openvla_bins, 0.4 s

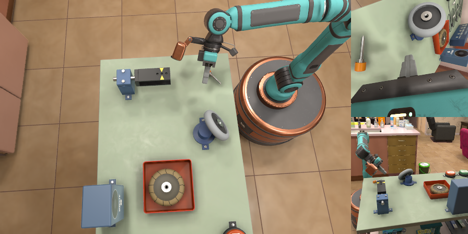R 119 -148 986, -13 86 49, -13 47 -87, 0. Camera 1996, 0 -28 -96

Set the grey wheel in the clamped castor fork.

129 136 126 128 97 113 31
